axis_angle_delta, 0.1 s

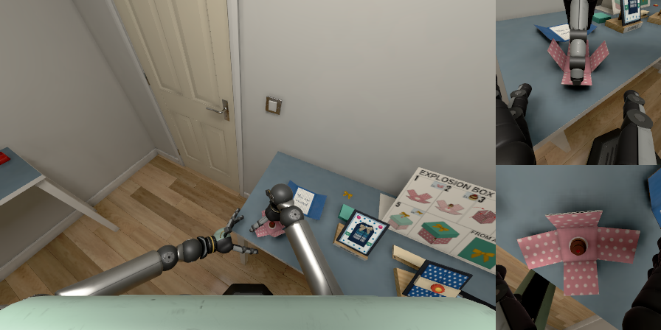R 429 -111 46, 0 0 -100, 40 -92 0, 126, tips 0 -103 125, 23 101 130, 0 101 129, -23 101 129. L 376 4 49, 38 -84 -39, -92 -39 -4, 126, tips 0 76 145, 23 -103 129, 0 -74 147, -23 -102 129. Base. Head 0 50. Camera 130 1 797, 64 0 -77, 0 -100 0

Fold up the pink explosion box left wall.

right position: 0.1 0.1 -2.2; rotation: 0.03 -0.75 -0.66 0.2; thumb: 0.0 0.0 0.0; index: 0.0 0.2 -0.2; middle: 0.0 0.2 -0.1; ring: 0.0 0.1 -0.1
left position: 0.0 0.0 0.0; thumb: 0.0 0.0 0.0; index: 0.0 0.0 0.0; middle: 0.0 0.0 0.0; ring: 0.0 0.0 0.0
base: 0.0 0.0 0.0
